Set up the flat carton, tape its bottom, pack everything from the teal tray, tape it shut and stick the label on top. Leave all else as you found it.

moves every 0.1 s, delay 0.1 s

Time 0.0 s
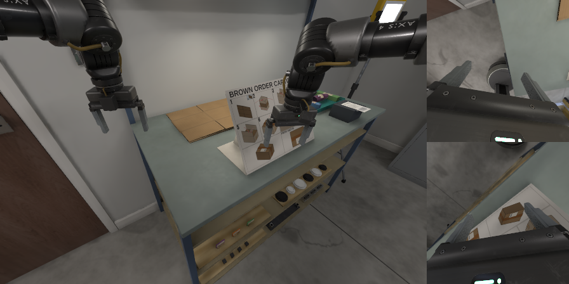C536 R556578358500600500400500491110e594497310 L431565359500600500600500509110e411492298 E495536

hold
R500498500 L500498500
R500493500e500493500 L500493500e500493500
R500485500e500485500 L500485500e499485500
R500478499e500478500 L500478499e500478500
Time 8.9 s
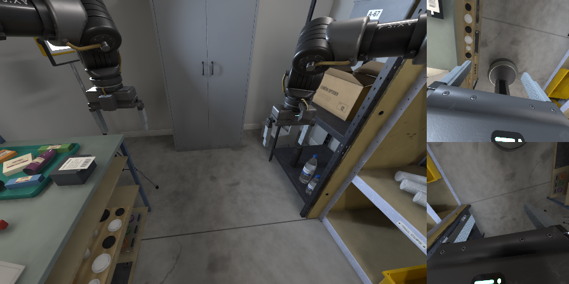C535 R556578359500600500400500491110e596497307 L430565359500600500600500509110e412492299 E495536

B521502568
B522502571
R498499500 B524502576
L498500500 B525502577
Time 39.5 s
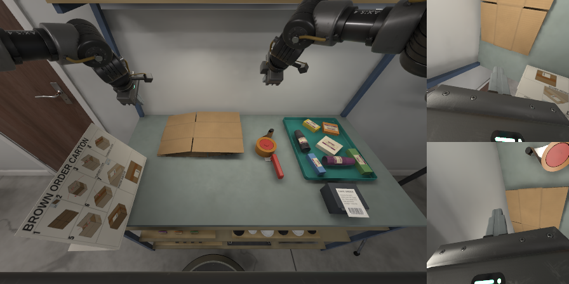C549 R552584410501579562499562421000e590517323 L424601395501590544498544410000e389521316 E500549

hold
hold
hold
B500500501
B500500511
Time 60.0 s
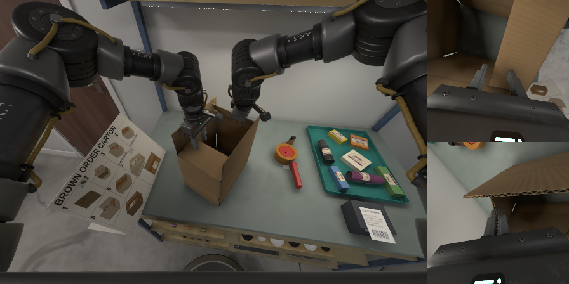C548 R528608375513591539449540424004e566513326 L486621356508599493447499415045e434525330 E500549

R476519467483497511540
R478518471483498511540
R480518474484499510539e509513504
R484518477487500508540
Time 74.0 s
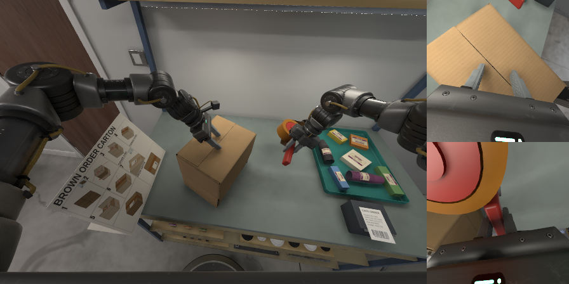C549 R579644364456589491581535453022e618559314 L504620358558582501501500400056e411546330 E500549

R469458521500523524500
R469460521498522524500
R469460521497522525500
R470461521497520525500
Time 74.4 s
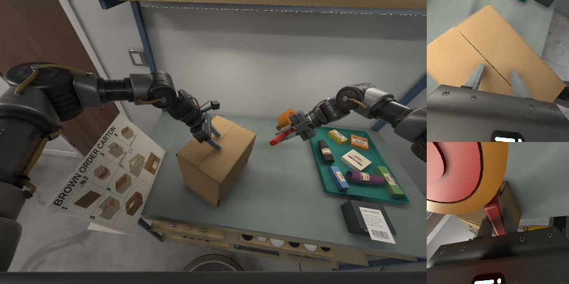C549 R567627373429570508547555431022e626562307 L504620358558582501501500400056e411546330 E500549

R470462521496519525500
R469463522495518526500
R469465523494517527500
R469466523493516528500
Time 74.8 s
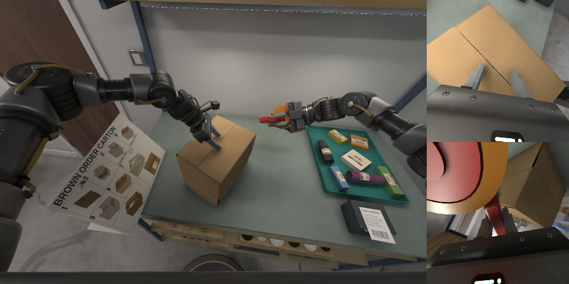C549 R554612381413543524506558419022e629572302 L504620358558582501501500400056e411546330 E500549

R469467522493515528500
R468468522493513528500
R469469523493512529500
R469469523493510530500
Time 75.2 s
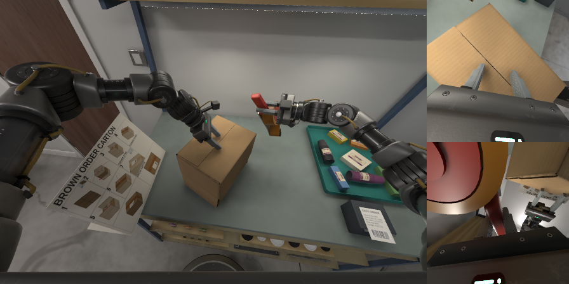C549 R541599391408510539469543415022e624586300 L504620358558582501501500400056e411546330 E500549

R470469522493509530500
R470468522494507530500
R473471521494506528500
R483482513496504519500
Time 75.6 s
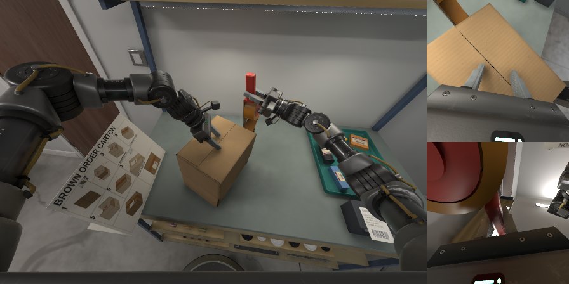C549 R529586400416477549447516417022e609602302 L504620358558582501501500400056e411546330 E500549

R493493505
hold
hold
R500499500
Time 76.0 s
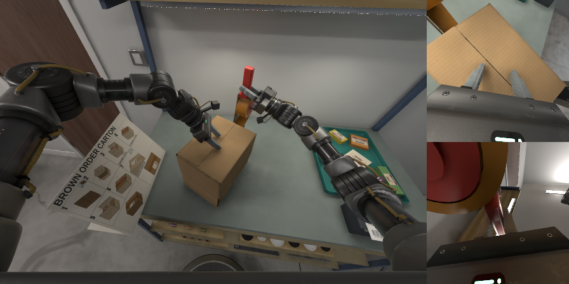C549 R527583402421469552443507418022e601607303 L504620358558582501501500400056e411546330 E500549

hold
hold
R498498500
hold
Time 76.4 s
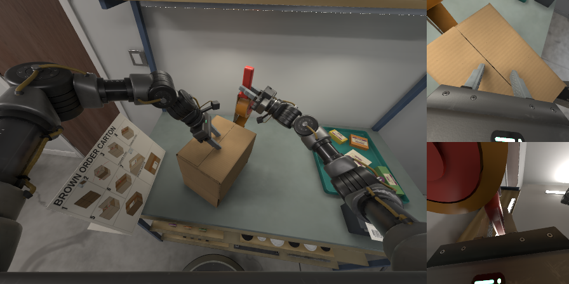C549 R526583402421469552443507418022e601607303 L505620358558582501501500400056e411546330 E500549

hold
hold
R495499492 L502505499
R490500484 L504505498
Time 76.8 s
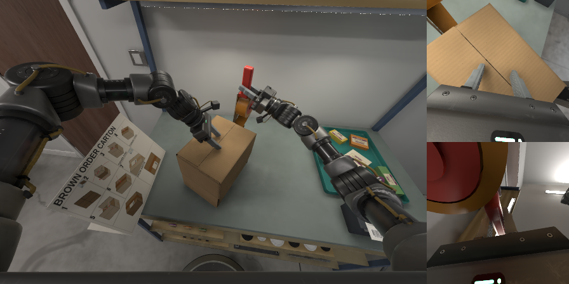C549 R525583401421469552443507418022e601607302 L505620358558582501501500400056e411546330 E500549

R488500481 L504505498
R490499484
R493497490
R495495494
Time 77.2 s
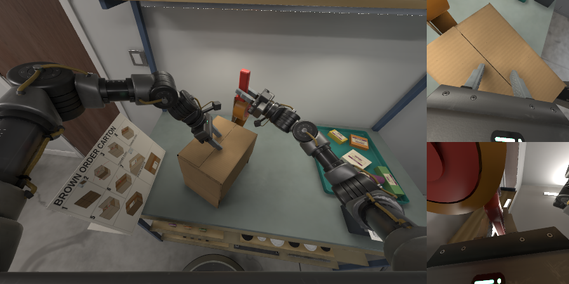C549 R522583395421469552443510419022e602610299 L505621358558582501501500400056e412547330 E500549

R497489497
R497484498e503495503
R497480498
R497478498
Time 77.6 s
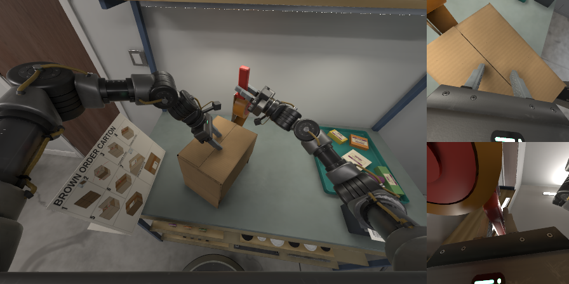C549 R521577394420469552443510419023e603608299 L505621358558582501501500400056e412546330 E500549

R496477496498499501500
R494477493501499500500
R489479485505499497500
R485484479508499495500
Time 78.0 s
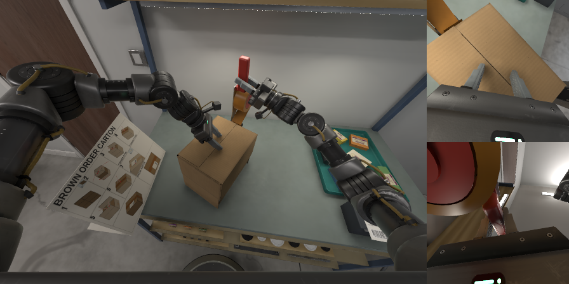C549 R520569392420469551443514419023e604606301 L505621358558582501501500400056e412546330 E500549

R481491474509499494500
R479498471510499494500
R479503471509499494500
R481505473506499495500 L500503500500501501508
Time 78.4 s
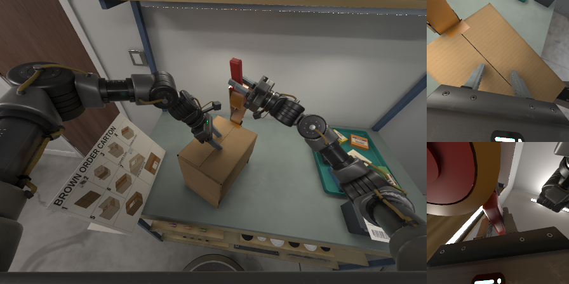C549 R512566381416470546446533423023e606606300 L506621358558582501501500400056e412547330 E500549

R484507478505499496500 L497498502500505502500
R487509483505499496500 L492492504500510504528e508482501
R490510487506499495500 L480490510500514505500
R490511487506500495500 L469494514501516505528
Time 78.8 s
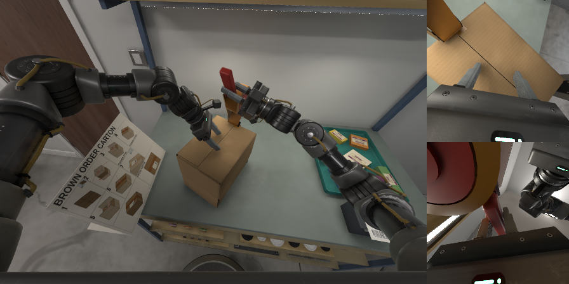C549 R506567372414472542450546427023e606608298 L502618359553584494489500401085e414541330 E500549

R490511486506500494500 L463500514501517506500
R490511487506500494500 L465504512501516506500
R492510490504500496500 L478509507501511504500
R494508491503500497500 L492512503501505502500
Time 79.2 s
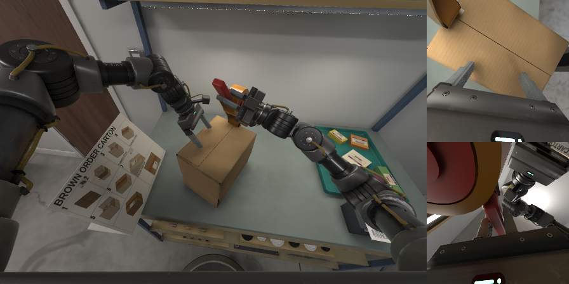C549 R503570367412474539453557432023e607608297 L490619364546588485469500405100e415537330 E500549

R490508485503500498500 L499510500500502501500
R484509476503500497500
R477510468505500496500
R473511464505500496500
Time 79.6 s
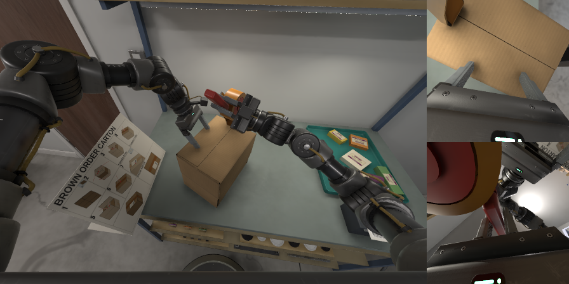C548 R497573359411476538456564437023e606610296 L488621364545588484467500406100e416538330 E500549

R470512460506499496500
R470513458506499496500
R469513457507499496500e484518490
R470514457507500496500
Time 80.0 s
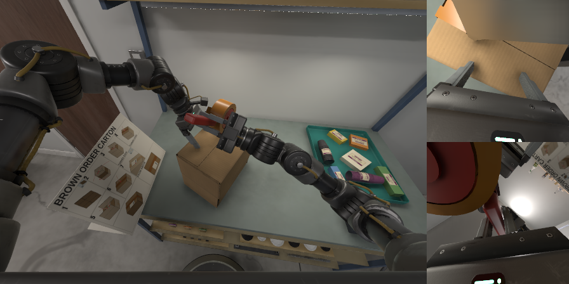C548 R485577342409479535462574445023e601616292 L488621364545588484467500406100e416538330 E500549

R470514457507499495500
R470514459506499495500
R471515459506499495500
R471516459507500496500
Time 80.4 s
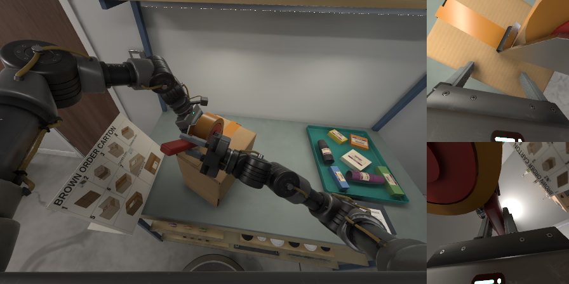C548 R473583324407483533469583455022e593624287 L488621364545588484467500406100e416537330 E500549

R472516459507500496500
R472516461506500496500
R472516461506499496500
R473516462506499496500
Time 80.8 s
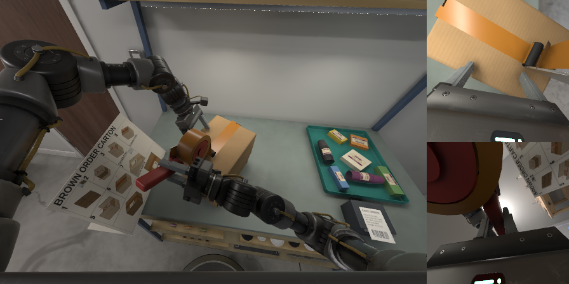C548 R461589307406487531476591466022e581633277 L488621364545588484467500406100e416537330 E500549

R477515467505500496500
R481512473503500497500
R484507477501500499500
R487503481500500500500
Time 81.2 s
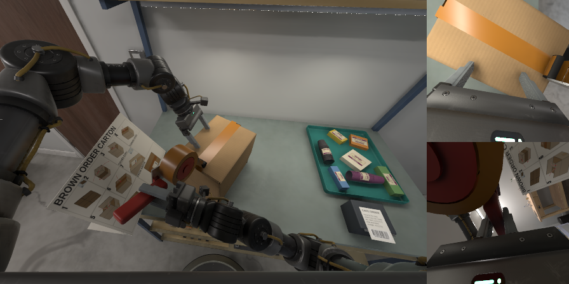C548 R452595294405490530482595475022e571639265 L488621364545588484467500406100e416537330 E500549

R490504485499500500500
R492506489
R496509495
R500509501
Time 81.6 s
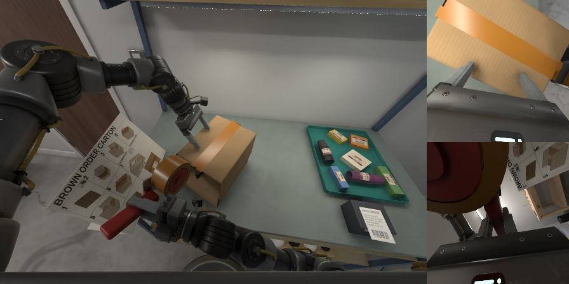C548 R448597288405490530482595473022e566642256 L488621364545588484467500406100e416537330 E500549

R504507506502500499500
R507505510
R506509509
R504516507 L500505500
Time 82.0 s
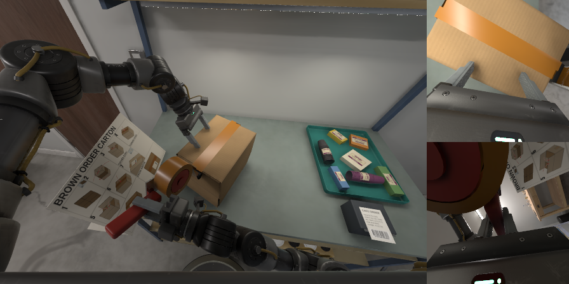C548 R450600290405490530482595473022e568642256 L489621364545588484467500406099e416537330 E500549

R503520505
R503521505
R503521506
R503518506
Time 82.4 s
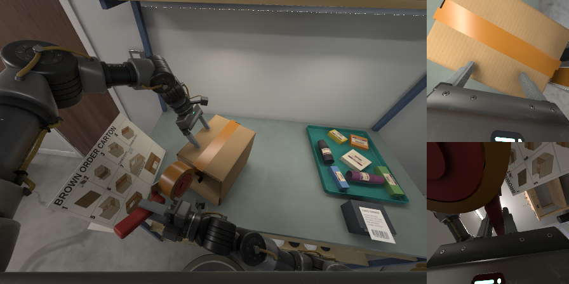C548 R450608291405490530481594473022e571642254 L489621365545588484467500406099e417538330 E500549

R503512505
hold
hold
hold
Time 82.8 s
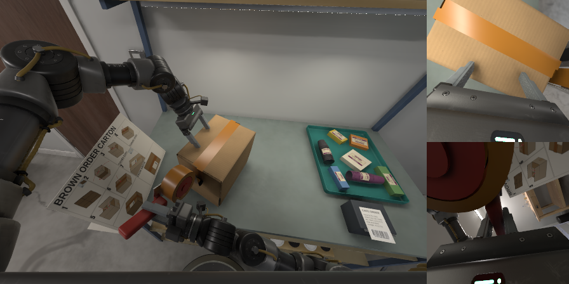C548 R450612291405490530481594472023e573642253 L489621365545588484467500406099e416538330 E500549

R498490498498500501500
R495478493494500504500e488502495
R492467489492500506500e482502494
R492462490493500506500e478502495
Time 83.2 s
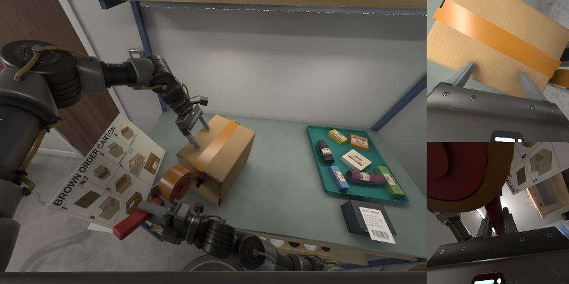C549 R449607289406488531477591466022e571642251 L488621364545588484467500406099e416537330 E500549

R493458491496500504500e475501499
R495456493498500502500e473500504
R496453495e470497511
R497458498e472496514
